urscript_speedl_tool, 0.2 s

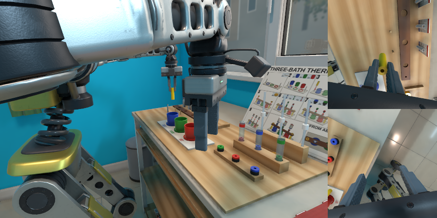R 78 152 342, 0 100 0, -48 0 -88, 68. L 38 169 1023, 0 100 1, 100 0 -4, 16. Base. Camera 325, -1 26 96, 100 5 0

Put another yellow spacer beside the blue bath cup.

speedl(in_tool([0.000, 0.000, 0.000, 0.00, 0.00, 0.00]), a=5) # right
rq_move(97) # right
speedl(in_tool([-0.205, -0.043, -0.087, 0.00, -0.02, -0.11]), a=5) # left
rq_move(231) # left
set_base([0.000, 0.000, 0.00])
